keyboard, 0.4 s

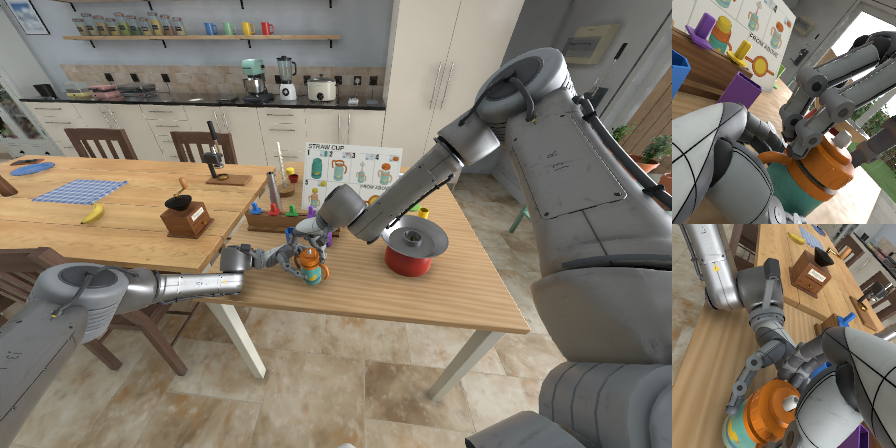R -79 484 465, 2 100 1, -86 2 51, 68, tips 12 9 134, 26 93 136, 7 93 136, -11 44 71. L -81 543 472, 85 26 -45, -47 0 -88, 54, tips 12 -12 134, 25 -81 136, 7 -82 135, -11 -80 131. Base. Head -17 38. Camera 1357, 0 62 79, 100 0 0

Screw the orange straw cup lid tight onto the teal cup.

R> a1 s1 q44 j1 x1 L> x15
